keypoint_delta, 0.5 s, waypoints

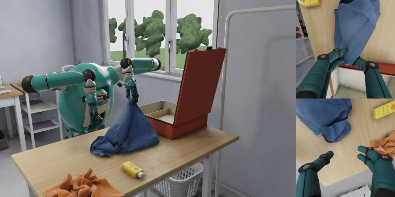R -293 426 1216, 5 99 -13, 36 -13 -92, 60, tips 0 -39 145, 12 38 146, -12 38 147. L -94 382 1406, 15 97 -20, -58 25 77, 0, tips 0 11 145, 12 -2 145, -12 -2 146. Base. Camera 624, 0 25 97, 100 1 0

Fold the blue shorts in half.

R500501500498500504501499496t500500500i500500500m500500500 L520466447523493487527489493t500474485i500520489m500521488 B500500500
